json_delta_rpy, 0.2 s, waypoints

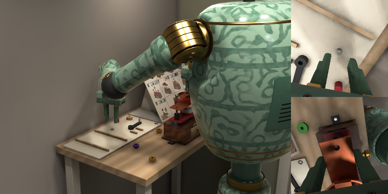R 387 -75 150, 2 -1 -100, -92 -38 -1, 49. L 553 227 55, 0 0 -100, 81 59 0, 30. Base. Camera -888 939 697, 81 -49 -32, -52 -85 0

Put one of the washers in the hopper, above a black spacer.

{"right": {"position": {"x": 0.1, "y": 0.3, "z": -11.6}, "rotation": {"roll": 0.2, "pitch": 0.0, "yaw": 0.0}, "grip": 0.36}, "left": {"position": {"x": -1.9, "y": 0.2, "z": -11.3}, "rotation": {"roll": 0.0, "pitch": 0.0, "yaw": -5.3}}}
